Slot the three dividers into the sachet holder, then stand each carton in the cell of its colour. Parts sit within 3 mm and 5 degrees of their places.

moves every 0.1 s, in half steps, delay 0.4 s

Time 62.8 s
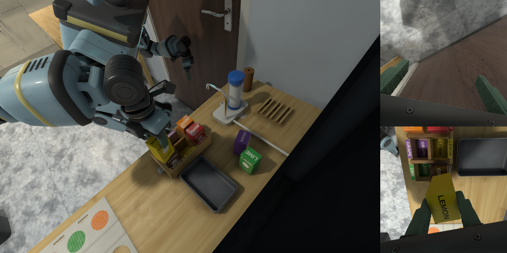C554 R463605320500600499579500439040e388545303 L466697501499600499497501600110e399660536

R506504504
R502500500500500498500
hold
R500506498502500498500
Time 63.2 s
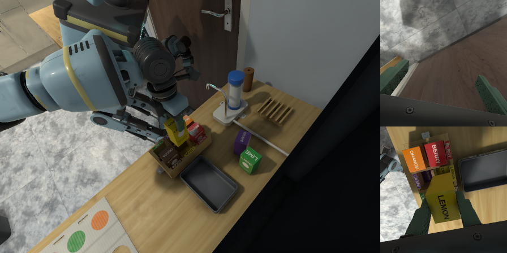C554 R471607330499600499569500428040e401544301 L466697501499600499497501600110e399660536

R498528496506500492500
R496550494512500488500
R492554494514500486500
R492544492510500488500
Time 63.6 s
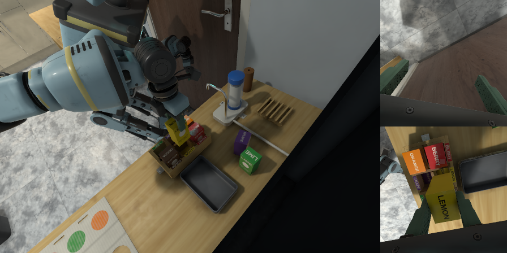C554 R471608330500600500569500428040e400545301 L466697501499600499497501600110e399660536

R492524494506500494500
R496510496500500500500
R502508506490500510500
R508518516482500518500
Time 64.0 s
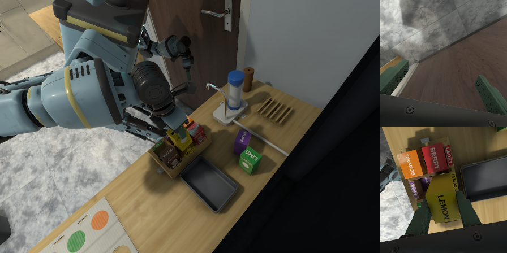C554 R470618328509599509569500428040e393549300 L466697501499600499497501600110e399660536

R510534512486500514500
R508546504
R502548500
R498546500
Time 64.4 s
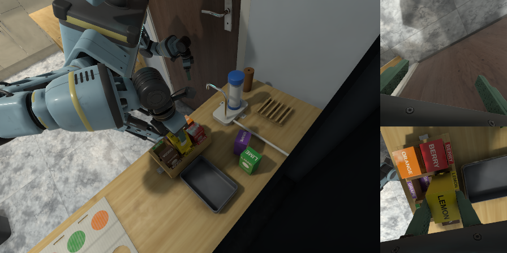C554 R470621330503600502569500428040e399550298 L465697501499600499497501600110e399659536

R500536500
R502522500
R500510500
hold
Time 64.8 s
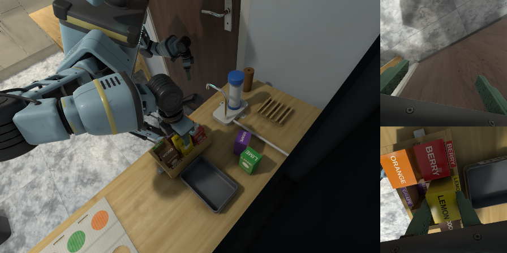C554 R471632330501600500569500428040e405553296 L466697501499600499497501600110e399660536

hold
hold
R500500500500500500527
hold
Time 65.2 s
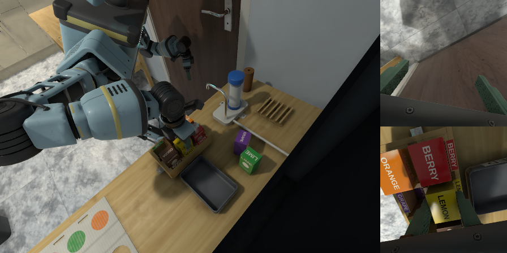C554 R471635330501600500569499428040e406555296 L466697501499600499497501600110e399660536

hold
hold
hold
hold
R500486500
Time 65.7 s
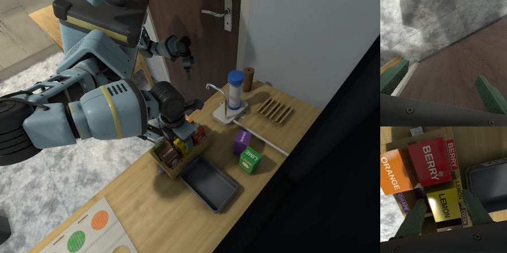C554 R471635330501600500569499428067e406555296 L466697501499600499497501600110e399660536

R502462498
R516444498500510502500
R538436499498526502500
R554452501498536504500e552532487
R556480501498538504500e562540487
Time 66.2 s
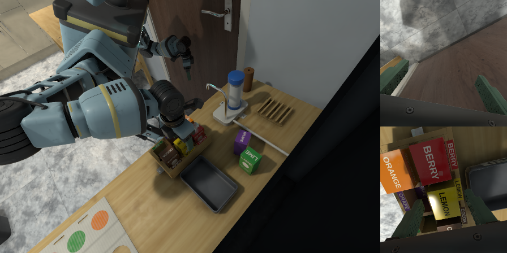C554 R471631330501600500569499428067e405553296 L466697501499600499497501600110e399660536

R554498497498538504500e560520497
R554502497498538504500e558492509
R562506501498544504500e568462525
R570512501498548504500
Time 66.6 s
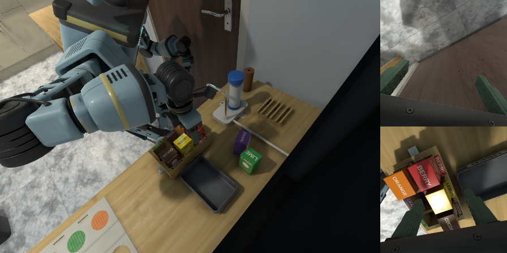C554 R480621330499600499553500415067e411556295 L466697501499600499497501600110e399659536

R578514502498554506500
R586514502498560506500
R590516502500562506500
R590516502502562504500
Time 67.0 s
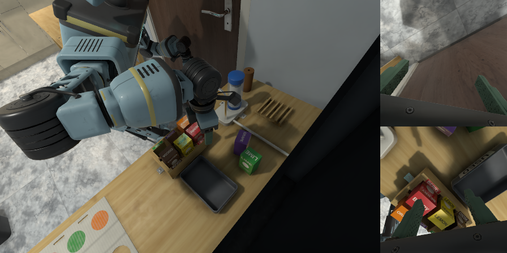C554 R494622329494600499519500402067e429552299 L466697501499600499497501600110e399660536

R576514501502554504500
R554510501500538502500
R530506499500522500500
R512502498
